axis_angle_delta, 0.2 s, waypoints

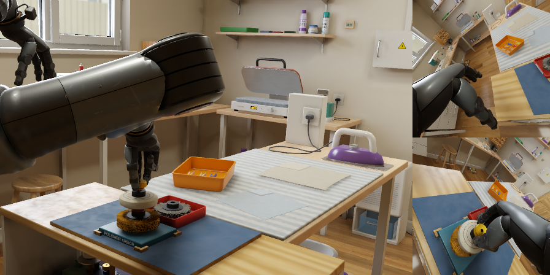R 578 -227 979, -1 0 -100, 99 16 -1, 28, tips 16 26 123, 26 70 125, 6 71 124, -13 42 57. L 616 74 1192, 0 0 -100, -100 0 0, 96, tips 17 13 122, 29 -106 123, 6 -107 125, -18 -107 121. Camera -351 -669 1291, 94 29 -19, 30 -95 4

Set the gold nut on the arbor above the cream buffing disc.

right position: 0.0 0.1 -0.2; rotation: -0.03 -0.01 -1.00 23.2; gripper: 1.3; thumb: 0.2 1.3 -0.3; index: -0.1 -0.6 -0.2; middle: 0.0 -0.7 -0.2; ring: 0.0 0.0 0.0
left position: 0.0 0.0 0.0
